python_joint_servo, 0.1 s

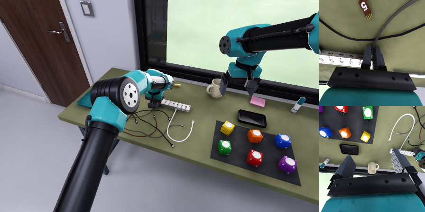R joints -10 23 99 -22 63 21, 591 -274 291, 0 0 -100, 0 100 0, 94. L joints -16 70 59 -23 56 10, 803 47 17, 5 -2 -100, 33 94 0, 9. Camera 87 -1 676, 73 2 -68, 3 -100 -1
right.servo_j([-0.170, 0.396, 1.735, -0.388, 1.105, 0.363])
right.gripper.move(0.094)
left.servo_j([-0.271, 1.222, 1.029, -0.404, 0.972, 0.170])
left.gripper.move(0.009)

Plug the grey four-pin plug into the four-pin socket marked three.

left.gripper.move(0.000)
